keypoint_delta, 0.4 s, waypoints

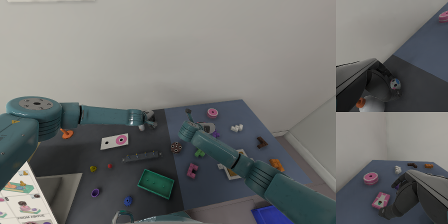R 199 559 400, 6 77 64, 100 0 -9, 44, tips 15 7 125, 15 87 125, 6 43 75. L -88 589 428, 17 98 -1, -9 0 -100, 19, tips 15 -23 124, 15 -70 126, 7 -43 69. Base. Head 0 48. Camera 604, 0 74 67, 100 0 0

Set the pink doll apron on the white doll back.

R504519522495500500504500499t500500500i500500500m500500500 L500500500501500515499500485t500494499i500506499m500500497 B500500500 E500500
